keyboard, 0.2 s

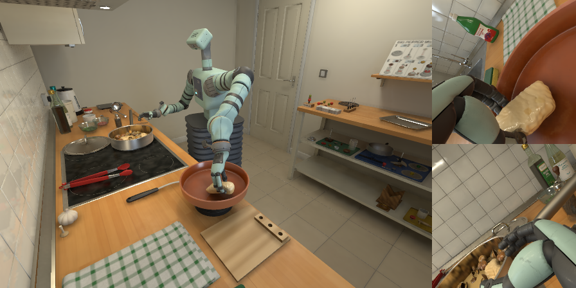R -479 434 1286, 1 10 -99, -100 0 -1, 46, tips 13 10 104, 18 69 105, 3 69 105. L 21 421 542, 28 95 -9, 29 0 96, 33, tips 13 -14 104, 18 -59 106, 3 -60 105. Base. Camera 1437, 0 44 90, 100 1 0

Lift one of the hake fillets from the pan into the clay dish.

L> d1 f13 x15
